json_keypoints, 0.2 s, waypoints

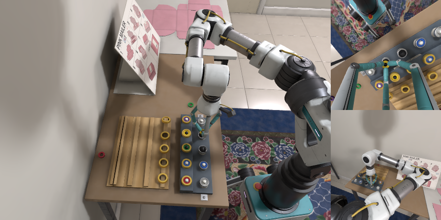R 414 -146 56, 0 0 -100, 95 31 0, 12, tips 0 -13 198, 11 6 198, -10 6 198. Camera 651 394 907, -10 -61 -79, -99 14 2
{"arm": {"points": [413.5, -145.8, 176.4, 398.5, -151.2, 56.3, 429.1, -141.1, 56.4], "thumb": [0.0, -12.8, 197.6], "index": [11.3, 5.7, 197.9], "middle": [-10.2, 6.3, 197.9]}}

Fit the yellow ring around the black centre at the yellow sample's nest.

{"arm": {"points": [414.9, -146.0, 166.8, 405.7, -149.4, 46.8, 424.7, -143.1, 46.8], "thumb": [0.0, 0.7, 192.6], "index": [-8.7, -5.4, 188.9], "middle": [8.2, -4.8, 189.5]}}
